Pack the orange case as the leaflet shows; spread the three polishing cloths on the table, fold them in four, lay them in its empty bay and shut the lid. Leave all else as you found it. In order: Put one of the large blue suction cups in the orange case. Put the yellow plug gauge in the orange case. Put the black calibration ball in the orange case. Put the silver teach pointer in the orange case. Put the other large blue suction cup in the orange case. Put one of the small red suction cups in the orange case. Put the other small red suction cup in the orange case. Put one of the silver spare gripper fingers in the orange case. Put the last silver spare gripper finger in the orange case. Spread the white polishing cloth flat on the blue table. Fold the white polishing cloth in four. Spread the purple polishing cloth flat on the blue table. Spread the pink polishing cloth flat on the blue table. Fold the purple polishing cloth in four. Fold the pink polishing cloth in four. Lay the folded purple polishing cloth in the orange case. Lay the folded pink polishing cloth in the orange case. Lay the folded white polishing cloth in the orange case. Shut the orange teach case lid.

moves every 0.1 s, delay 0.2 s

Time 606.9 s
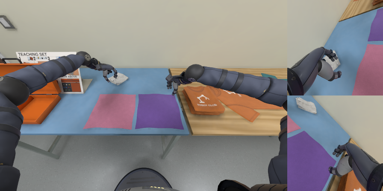C546 R542608365499600501480499598044t515517624i524577625m506577625r490540566l478539559e615555295 L439608396505600505436507423043t515482624i524424625m507424625r490460566l478461559e396553302 E497546

hold
hold
hold
hold
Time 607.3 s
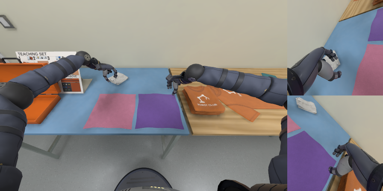C546 R542608365499600501480499598044t515517624i524577625m506577625r490540566l478539559e615555295 L439608396505600505436507423043t515482624i524424625m507424625r490460566l478461559e395558301 E497546

R501502498 L505500497500499500500
R502504497 L510501493499497501500t500501500
R503504496500501500500 L516502487498495501500
R503504495 L523503483498493501500i500499500m500499500
R504507493500501500500 L529504478497491502500
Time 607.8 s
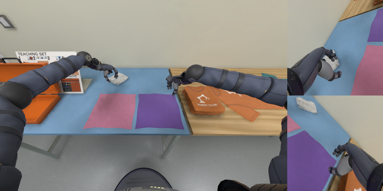C546 R543608364499600501480499598044t515517624i524577625m506577625r490540566l478539559e616555295 L441608395504600505438506422043t515482624i524424625m507424625r490460566l478461559e395557301 E497546

R505510491500501500500 L534504476497489502500t500501500
R505511490 L536505474496489502500
R506510490500501500500t500499500 L536505474496489502500
R506512489500502500500 L535505474496489502500
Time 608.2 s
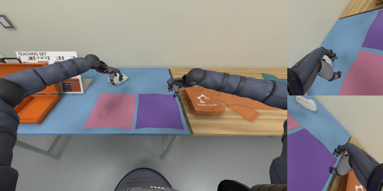C546 R544611361499600501482499598044t515517624i524577625m506577625r490540566l478539559e617556293 L452609386501600501448502415045t515483624i524423625m507423625r490460566l478461559e394552300 E497546

R507514487i500501500m500501500 L535507473497489501500
R508515486500502500500 L533509472498490501500e514492508
R507514486500502500500 L532511471499491501500e516494509
R506513488 L530514471500491500500
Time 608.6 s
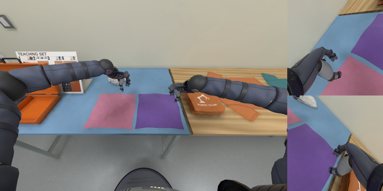C546 R547617357499600501484498599045t515517624i524577625m506577625r490540566l478539559e620559289 L467612375499600496462496408045t515483624i524423625m507423625r490460566l478461559e398548303 E497546

R505512490499501500500 L529517470501492499500
R506510491 L527518470502493499500
R505509491500501500500 L526519470503493499500
R504508492500501500500 L524517473502494499500
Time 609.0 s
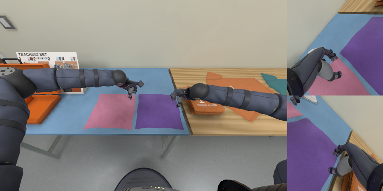C546 R550623351499600501486499599046t515517624i524577625m506577625r490540566l478539559e622561286 L481618362499600496474496403045t515484624i524423625m507423625r490460566l478461559e404548306 E497546

R504506494500501499500 L520514477502495500500e518507508
R503505495500501499500 L514510484502496500500
R502506495500501500500 L510509488
R501511497 L505512493500499500500
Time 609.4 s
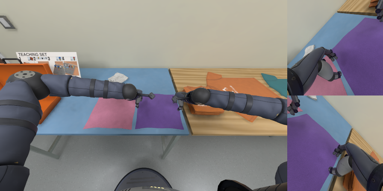C546 R552626348500600501488499599046t515517624i524577625m506577625r490540566l478539559e624562283 L491625351500600500483500401045t515484624i524423625m507423625r490460566l478461559e410553310 E497546

R500515499 L502515497
R500513500 L500513500
R500508500 L500509501
R500505500 L500504501
